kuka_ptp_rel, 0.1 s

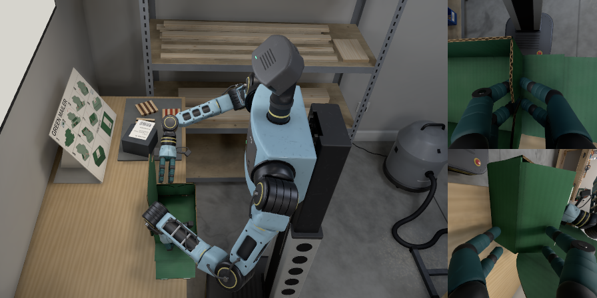R joints 5 47 -27 97 101 -64 -92, 396 -149 84, 2 82 -57, -13 57 81, 69, tips 19 -41 131, 19 43 131, -19 41 131, -19 -41 131. L joints 15 19 -40 96 43 -101 -45, 338 80 21, -28 -18 -94, -7 98 -17, 0, tips 19 2 130, 19 -12 131, -19 -9 130, -19 4 128. Torso joints 787. Base. Camera 270 917 1324, -6 -71 -70, -100 2 6

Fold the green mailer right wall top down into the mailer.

R: PTP_REL {A1 0.21, A2 0.58, A3 -1.94, A4 2.79, A5 -6.63, A6 2.17, A7 6.79}
R: GRIP(60.6)
R: SET_thumb({thumb_x 0.0, thumb_y 5.3, thumb_z 0.0})
R: SET_index({index_x 0.0, index_y -9.3, index_z 0.0})
R: SET_middle({middle_x 0.0, middle_y -5.9, middle_z 0.0})
R: SET_ring({ring_x 0.0, ring_y 6.9, ring_z 0.0})
